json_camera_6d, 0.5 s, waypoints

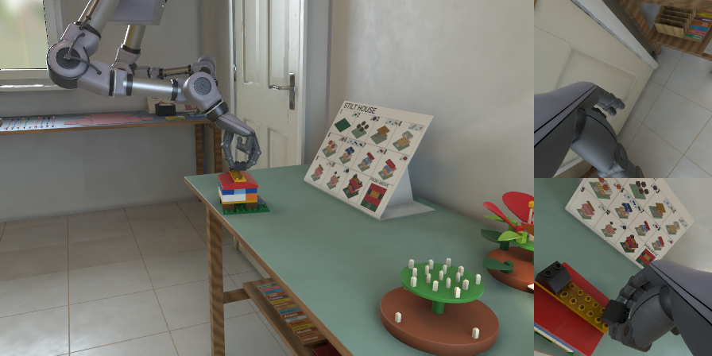R -72 -38 1255, 0 99 13, 98 -3 21, 25, tips 15 26 124, 22 67 125, 5 67 125, -12 43 55, -28 40 51. L -242 -242 1956, -49 77 42, -87 -42 -25, 96, tips 15 12 123, 26 -105 124, 5 -106 125, -16 -106 122, -39 -101 104. Base. Camera 428, 0 -97 -26
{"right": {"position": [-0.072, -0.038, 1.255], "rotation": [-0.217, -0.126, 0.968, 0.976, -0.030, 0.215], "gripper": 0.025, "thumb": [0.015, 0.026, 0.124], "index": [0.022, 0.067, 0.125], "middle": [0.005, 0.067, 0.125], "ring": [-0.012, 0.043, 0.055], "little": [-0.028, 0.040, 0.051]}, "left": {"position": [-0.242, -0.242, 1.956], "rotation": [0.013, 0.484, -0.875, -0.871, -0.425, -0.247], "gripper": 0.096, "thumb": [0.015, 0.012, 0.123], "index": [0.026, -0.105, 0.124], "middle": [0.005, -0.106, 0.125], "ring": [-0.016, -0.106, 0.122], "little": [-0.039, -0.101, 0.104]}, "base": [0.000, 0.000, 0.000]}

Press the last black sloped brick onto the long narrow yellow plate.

{"right": {"position": [-0.073, -0.020, 1.261], "rotation": [-0.216, -0.126, 0.968, 0.976, -0.031, 0.214], "gripper": 0.011, "thumb": [0.020, 0.063, 0.108], "index": [0.020, 0.046, 0.118], "middle": [0.005, 0.049, 0.117], "ring": [-0.012, 0.042, 0.056], "little": [-0.027, 0.040, 0.051]}, "left": {"position": [-0.243, -0.242, 1.956], "rotation": [0.012, 0.483, -0.876, -0.870, -0.426, -0.247], "gripper": 0.096, "thumb": [0.015, 0.012, 0.123], "index": [0.026, -0.105, 0.124], "middle": [0.005, -0.106, 0.125], "ring": [-0.016, -0.106, 0.122], "little": [-0.040, -0.102, 0.103]}, "base": [0.000, 0.001, 0.000]}
